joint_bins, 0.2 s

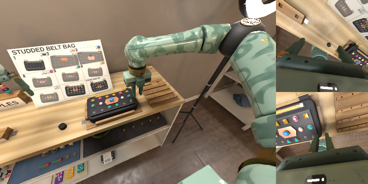R joints 120 35 -108 103 131 -94 93, 503 -154 941, 0 1 -100, -1 -100 -1, 22. L joints 104 47 -73 84 143 -139 111, 563 309 1020, 0 0 -100, 35 -94 0, 110. Torso joints 244. Base. Camera 183 -30 1282, 67 -27 -70, -37 -93 0

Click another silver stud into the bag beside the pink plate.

128 149 127 130 127 122 112 50 128 128 128 128 128 128 128 255 128 128 128 128
